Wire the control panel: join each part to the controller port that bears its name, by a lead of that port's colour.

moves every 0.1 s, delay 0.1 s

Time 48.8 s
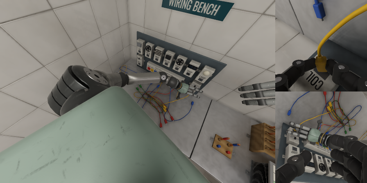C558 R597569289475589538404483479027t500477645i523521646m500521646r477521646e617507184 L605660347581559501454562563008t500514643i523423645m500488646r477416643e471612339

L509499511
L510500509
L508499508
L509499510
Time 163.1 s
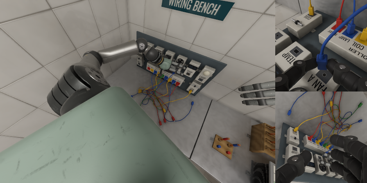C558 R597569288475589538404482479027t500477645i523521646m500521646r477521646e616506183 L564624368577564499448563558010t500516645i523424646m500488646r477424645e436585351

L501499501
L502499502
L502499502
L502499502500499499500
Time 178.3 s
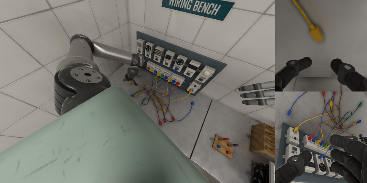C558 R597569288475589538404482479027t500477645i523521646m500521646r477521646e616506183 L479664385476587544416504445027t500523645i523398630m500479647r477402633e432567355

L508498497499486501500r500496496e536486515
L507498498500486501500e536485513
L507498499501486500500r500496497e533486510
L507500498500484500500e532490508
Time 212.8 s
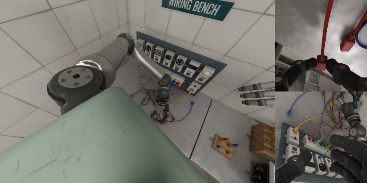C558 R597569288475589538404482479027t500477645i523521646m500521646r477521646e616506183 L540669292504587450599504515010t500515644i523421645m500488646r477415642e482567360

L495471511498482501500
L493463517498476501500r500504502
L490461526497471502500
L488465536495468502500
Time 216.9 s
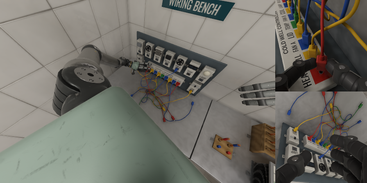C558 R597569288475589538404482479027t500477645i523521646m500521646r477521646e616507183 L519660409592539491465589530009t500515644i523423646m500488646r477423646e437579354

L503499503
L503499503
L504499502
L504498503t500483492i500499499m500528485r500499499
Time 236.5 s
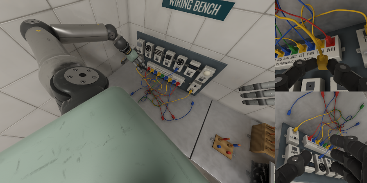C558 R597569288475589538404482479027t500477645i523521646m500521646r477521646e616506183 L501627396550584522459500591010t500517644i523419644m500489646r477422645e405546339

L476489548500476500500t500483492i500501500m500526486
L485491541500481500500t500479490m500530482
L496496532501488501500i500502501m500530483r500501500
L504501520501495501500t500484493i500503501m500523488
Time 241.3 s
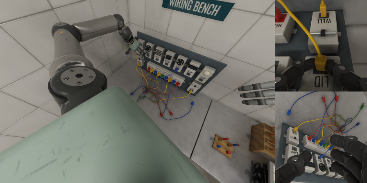C558 R598569289475589538404482479027t500477645i523521646m500521646r477521646e617507184 L500625429538585536431500572010t500515642i523422645m500486647r477422645e421553351

L502499498t500500499m500499500
L500497496t500499500m500501499
L497492493t500501500m500499499
L493486488t500503500m500497499
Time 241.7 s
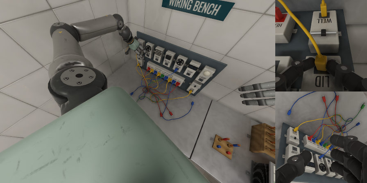C558 R597569288475589538404482479027t500477645i523521646m500521646r477521646e616507183 L499624428538585536431500573014t500516642i523422645m500485647r477422645e419553350

L485482478501501501500m500496499
L477483468501505503500i500497499r500497499
L483494466502514509500t500504502i500487492m500496500r500487493
L493506468502523515500i500486492r500484491
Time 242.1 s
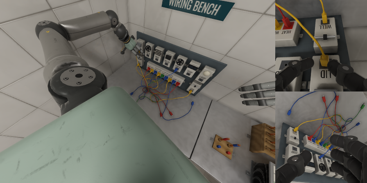C558 R597569288475589538404482479027t500477645i523521646m500521646r477521646e616507183 L492618419537586535436496576019t500518642i523420645m500482646r477421645e411550345

L500510470502529518500t500503503i500486492r500485491
L502510471502530518500t500503502i500486490r500487491
L501509470501530516500i500490492r500490492
L499508468500531516500i500493494
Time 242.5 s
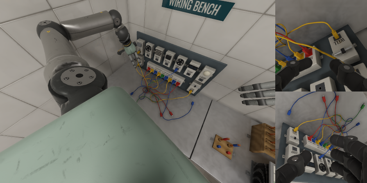C558 R597569288475589537404482479027t500477645i523521646m500521646r477521646e616507183 L492623404526594523483481597025t500522645i523402633m500479646r477401633e412550346

L498507467499531515500i500496496
L499507469499530513500r500497497
L500506475499525510500
L500505481499519508500r500497497
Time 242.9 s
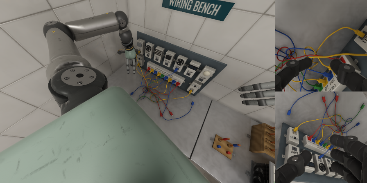C558 R597569288475589538404482479027t500477645i523521646m500521646r477521646e616507183 L491627392515598513529483594025t500523645i523398629m500479646r477400632e416551349

L501504484499516506500i500499500r500496496
L501504484498515505500
Re500500502 L500503486498513505500r500497497e508496505
L500502487499511504500e507493505
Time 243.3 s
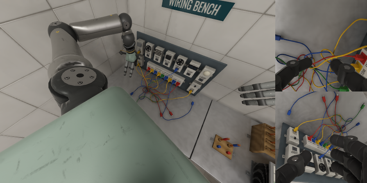C558 R597569288475589538404482479027t500477645i523521646m500521646r477521646e616506183 L491629386509599508549488586025t500523645i523397629m500479646r477400632e419552350

Re500499502 L500501488499512504500e507491504
L500502489498511504500r500497498e508493503
L500502489498510504500e507494504
Re499499502 L499502489499510504500r500496497e508493504
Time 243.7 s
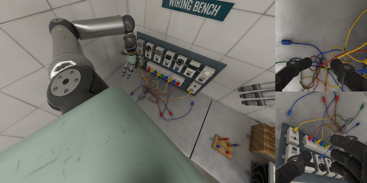C558 R597570288475589538404482479027t500477645i523521646m500521646r477521646e616507183 L491630382505600505562493578025t500523645i523397629m500479646r477400631e421550351

L499503484498516505500r500498498e510492504
L500505475496525507500e517489507
L500508469494531509500e520487510
L500509469493533508500r500498498e521487509
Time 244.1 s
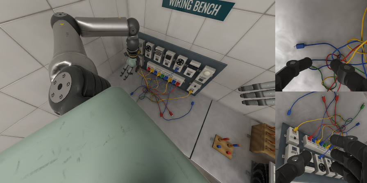C558 R597569288475589538404482479027t500477645i523521646m500521646r477521646e616506183 L491632374497600500583503556025t500523645i523397629m500479646r477399631e424546353

L499513473491532506500
L499517479490532503500
L499523484488532501500
L499527489487532499500
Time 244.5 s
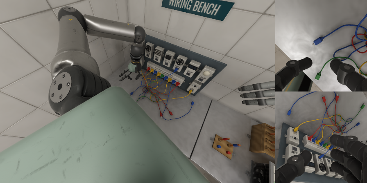C558 R597569288475589538404482479027t500477645i523521646m500521646r477521646e616506183 L490640363486598488599514503025t500523645i523397629m500479646r477399631e434543358

L500529493487532499500
L501530494486532500500e537502510
L501530494486531501500e545502510
L501530495486531503500
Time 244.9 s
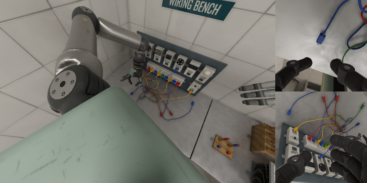C558 R597569288475589538404483479027t500477645i523521646m500521646r477521646e616506183 L490652360479595477591510460025t500523645i523397629m500479646r477399631e444543360

L501528494488529504500
L501526494489527505500
L501519495492520504500
L500513496495515504500
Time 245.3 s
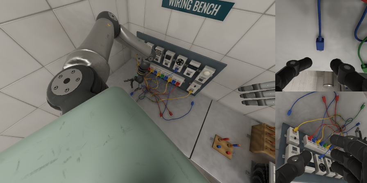C558 R597569288475589538404482479027t500477645i523521646m500521646r477521646e615506183 L490665358460587471564504423025t500523645i523397629m500479646r477399631e469549363

L500507497498509502500
hold
L499500499500500500500
hold
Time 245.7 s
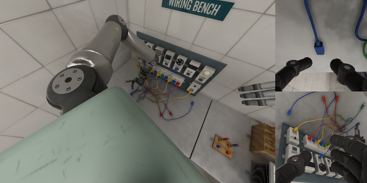C558 R597569288475589538404482479027t500477645i523521646m500521646r477521646e615506183 L490667358456586473557503418025t500523645i523397629m500479646r477399631e473551363

L499499499
L496502498
L492506498
L489512497501500499500e492513502
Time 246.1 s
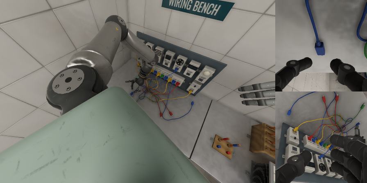C558 R597569288475589538404482479027t500477645i523521646m500521646r477521646e615506183 L489669358456586473558503418025t500523645i523397629m500479646r477399631e472551363

L489517497e492515500
L491517498e498513499
L496514499r500498498
L500509499t500497500m500503500
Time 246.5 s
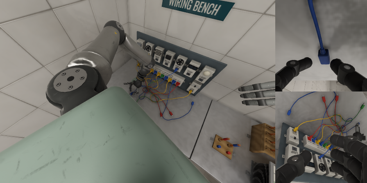C558 R597569288475589538404482479027t500477645i523521646m500521646r477521646e616506183 L486676357457586473558503418025t500523645i523397629m500479646r477399631e471557363

L501504499t500496500
L500501499t500496500m500504500r500498498
Lt500496500m500504500
Lt500496500
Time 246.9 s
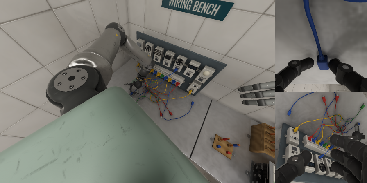C558 R597569288475589538404482479027t500477645i523521646m500521646r477521646e615506183 L486677357457586473558503418019t500520645i523397629m500483646r477400631e471558363

Lt500496500m500504500
L499500500t500496500m500504500
Lt500496500
L499498500t500499500m500501500
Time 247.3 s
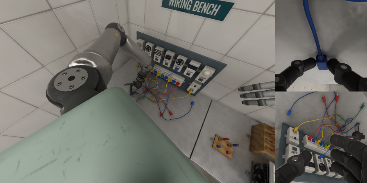C558 R597569288475589538404482479027t500477645i523521646m500521646r477521646e616506183 L486677357457586473558503418014t500518645i523397629m500485646r477400631e471558363

L499496499t500485494i500502502m500521490r500499499
L499491499t500474486i500505504m500537476r500503502
L499486499t500478489i500507506m500532482r500506505
L500483499t500484493i500507505m500523489r500508506
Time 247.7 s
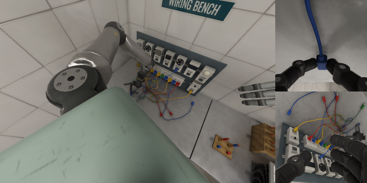C558 R597569288475589538404482479027t500477645i523521646m500521646r477521646e616506183 L486674357457586473558503418009t500515644i523401633m500488645r477405635e469555363

L500483498i500506505
L500487498i500506505r500504503
L499493499i500507504r500504502
hold
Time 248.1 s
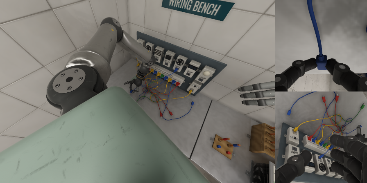C558 R597569288475589538404482479027t500477645i523521646m500521646r477521646e616506183 L486669357457587474558503418010t500515644i523407637m500488645r477409639e467553363

Li500505503
Li500507504r500505503
L500498500502498500500i500507504r500506503
L501495502504494499500
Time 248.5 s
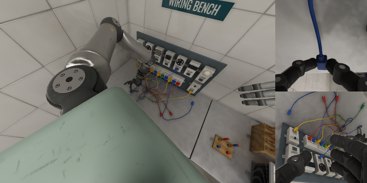C558 R597569288475589538404482479027t500477645i523521646m500521646r477521646e616506183 L486669357457586474558504419010t500515644i523415642m500488645r477414642e467553363

L502491504507488498500
L503488506510483498500i500503501r500504501
L504485508512478498500
L505482511514474499500i500503501r500503501
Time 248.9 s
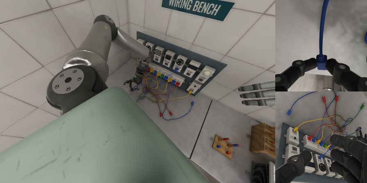C558 R597569288475589538404482479027t500477645i523521646m500521646r477521646e616506183 L487664360466591477577513437010t500515644i523421644m500488645r477421644e458550363

L505481512515472499500
L506481511515471498500t500481491m500528485
L506481511514470498500t500482492i500502501m500527486r500501501e480493497
L505481512512470497500t500484493i500501501m500523489e482494496
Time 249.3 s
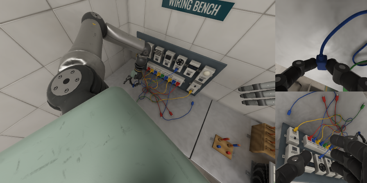C558 R597569288475589538404482479027t500477645i523521646m500521646r477521646e616506183 L490656366476596486596520479010t500515644i523422645m500488645r477422645e448547362

L506482513511470495500t500482492m500526487e480497495
L506482514509468494500t500484493m500524488e478497495
Re502502503 L506484514508469494500t500482492m500526487
L507485515508469494500t500484493m500523489
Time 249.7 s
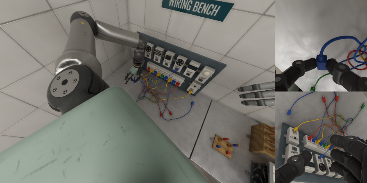C558 R597570288475589538404482479027t500477645i523521646m500521646r477521646e616507183 L493651372488599491597514521010t500515644i523423646m500488645r477423645e440547360

L507485515508469494500
L507484514507469493500
L507485514506468493500
L507484514505469493500
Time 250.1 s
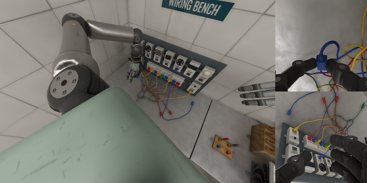C558 R597569288475589538404482479027t500477645i523521646m500521646r477521646e616507183 L497643380501600500573499569010t500515644i523423646m500488645r477423646e431547356

L507484515504468491500t500481491i500499499m500528485r500499500
L507485514503469490500t500477489m500533481
L507485514503469490500t500474486m500537476
L507484515502469490500t500471483m500541472
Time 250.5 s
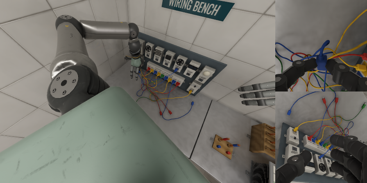C558 R597569288475589538404482479027t500477645i523521646m500521646r477521646e616507183 L500638386511599508537488592009t500515644i523422645m500488645r477422645e426548354

L507484514501470489500t500469481m500544467
L507483514500469488500t500467480m500546465
L507483514498470487500t500468480
L506484514497471486500
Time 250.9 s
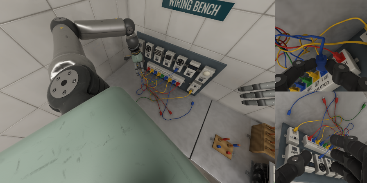C558 R597569288475589538404482479027t500477645i523521646m500521646r477521646e616507183 L503631393522596517490485598009t500514644i523422645m500488645r477422645e422549352

L505488510498479490500
L502494503499490496500
L501497499500498499500
hold
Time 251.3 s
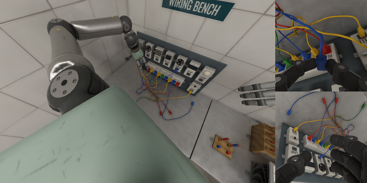C558 R597569288475589538404482479027t500477645i523521646m500521646r477521646e616507183 L505628397529594521464491593009t500514644i523422645m500488645r477422645e419550350

hold
L499498499500498499500
L502493504499488493500
L505487510499478488500
L507487513500476487500
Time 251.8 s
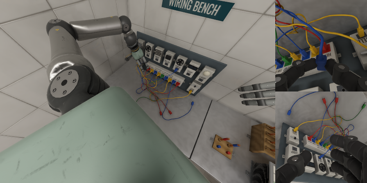C558 R597569288475589538404482479027t500477645i523521646m500521646r477521646e616507183 L506627398531592522457493590009t500514644i523422645m500488645r477422645e418550349

L509491515501479488500
L511497515501486492500
L511502514500493496500
L508502508
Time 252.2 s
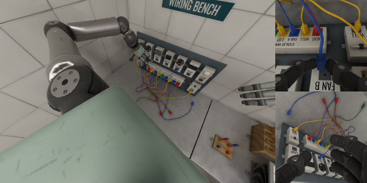C558 R597569288475589538404482479027t500477645i523521646m500521646r477521646e617507183 L510623405537587533431502573009t500514644i523422645m500488645r477422645e417551349

L502500502
L499498499501500500500
hold
hold
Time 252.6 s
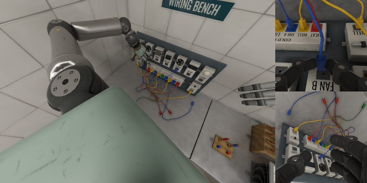C558 R597569288475589538404482479027t500477645i523521646m500521646r477521646e616507183 L511624408537586534430503571009t500514644i523422645m500488645r477422645e418550350

hold
hold
L502499500
L503498501499500501500
